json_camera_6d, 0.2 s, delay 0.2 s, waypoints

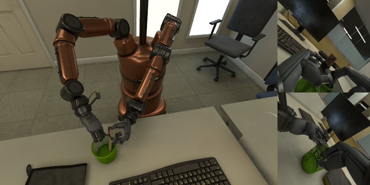R -154 180 575, 15 81 57, 60 38 -70, 2, tips 13 30 104, 18 44 105, 3 45 104, -11 44 102. L -112 173 540, -84 25 -48, -52 -63 58, 12, tips 14 -22 91, 14 -55 92, 5 -37 54, -9 -35 49. Camera 1384, 1 -68 -73
{"right": {"position": [-0.154, 0.180, 0.575], "rotation": [0.782, -0.449, 0.432, 0.604, 0.378, -0.702], "gripper": 0.002, "thumb": [0.013, 0.030, 0.104], "index": [0.018, 0.044, 0.105], "middle": [0.003, 0.045, 0.104], "ring": [-0.011, 0.044, 0.102]}, "left": {"position": [-0.112, 0.173, 0.540], "rotation": [0.163, -0.735, -0.659, -0.518, -0.632, 0.577], "gripper": 0.012, "thumb": [0.014, -0.022, 0.091], "index": [0.014, -0.055, 0.092], "middle": [0.005, -0.037, 0.054], "ring": [-0.009, -0.035, 0.049]}}

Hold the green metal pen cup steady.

{"right": {"position": [-0.154, 0.180, 0.575], "rotation": [0.782, -0.450, 0.431, 0.603, 0.373, -0.705], "gripper": 0.000, "thumb": [0.013, 0.034, 0.103], "index": [0.018, 0.042, 0.105], "middle": [0.003, 0.045, 0.105], "ring": [-0.010, 0.042, 0.102]}, "left": {"position": [-0.112, 0.174, 0.540], "rotation": [0.171, -0.732, -0.659, -0.519, -0.636, 0.571], "gripper": 0.016, "thumb": [0.013, -0.019, 0.091], "index": [0.014, -0.059, 0.092], "middle": [0.005, -0.037, 0.054], "ring": [-0.009, -0.035, 0.049]}}
